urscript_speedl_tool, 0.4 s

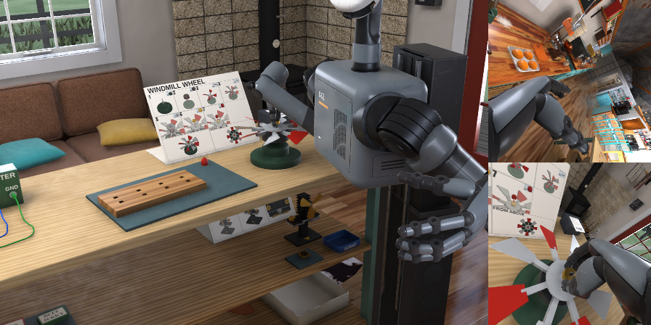R 89 617 1910, -1 100 0, 18 0 98, 22, tips 15 29 123, 25 66 124, 6 69 125, -14 42 56. L 222 364 709, -98 1 22, 20 -34 92, 96, tips 17 13 122, 29 -106 124, 6 -107 125, -18 -107 121. Base. Camera 772, -1 38 93, 100 3 0

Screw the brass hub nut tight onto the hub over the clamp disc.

speedl(in_tool([0.000, 0.003, -0.001, 0.00, 0.00, 0.55]), a=5) # right
rq_move(235) # right
set_thumb([0.002, -0.002, 0.000]) # right
set_index([0.000, 0.002, -0.001]) # right
set_middle([0.000, -0.002, -0.001]) # right
set_ring([0.000, 0.000, 0.000]) # right
speedl(in_tool([0.000, 0.000, 0.003, 0.00, 0.00, 0.00]), a=5) # left
rq_move(0) # left
set_thumb([0.000, 0.000, 0.000]) # left
set_index([0.000, 0.000, 0.000]) # left
set_middle([0.000, 0.000, 0.000]) # left
set_ring([0.000, 0.000, 0.000]) # left
set_base([0.000, 0.000, 0.000])
